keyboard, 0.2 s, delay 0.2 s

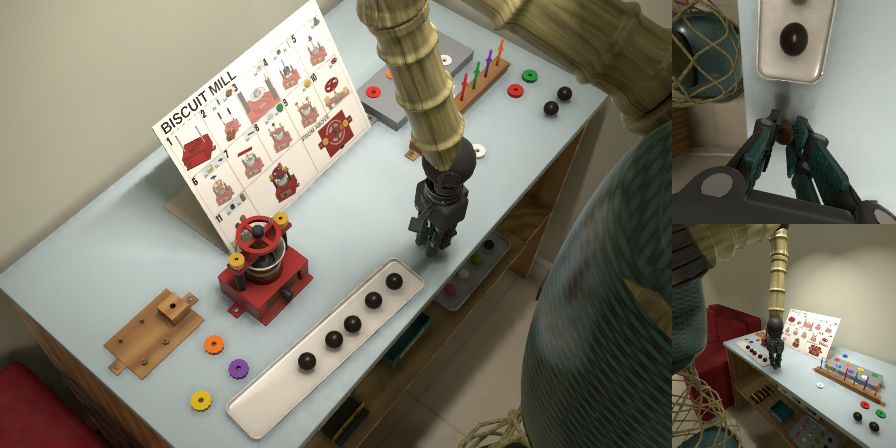R 180 1218 799, 0 100 0, -57 -1 82, 18. Base. Camera 2062, 0 83 56, 100 0 0

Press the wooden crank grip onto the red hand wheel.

> a11 r27 s2 x18
